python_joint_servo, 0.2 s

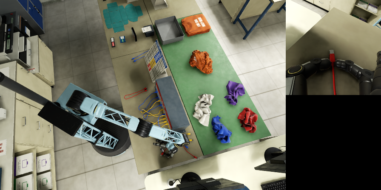R joints 84 93 15 46 133 -84 53, 70 -714 11, -61 38 -69, 38 91 15, 7, tips 0 -18 158, 30 119 162, 0 13 160, -30 119 162. Torso joints 740. Camera -26 -639 1659, 30 22 -93, 48 -88 -5
arm.servo_j([1.459, 1.625, 0.257, 0.796, 2.315, -1.461, 0.930])
arm.gripper.move(0.007)
arm.move_thumb(0.000, -0.018, 0.158)
arm.move_index(0.030, 0.119, 0.162)
arm.move_middle(0.000, 0.013, 0.160)
arm.move_ring(-0.030, 0.119, 0.162)
torso.move(0.740)

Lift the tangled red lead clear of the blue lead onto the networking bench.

arm.gripper.move(0.000)
arm.move_thumb(0.000, -0.012, 0.155)
arm.move_index(0.030, 0.116, 0.164)
arm.move_middle(0.000, 0.004, 0.156)
arm.move_ring(-0.030, 0.118, 0.163)
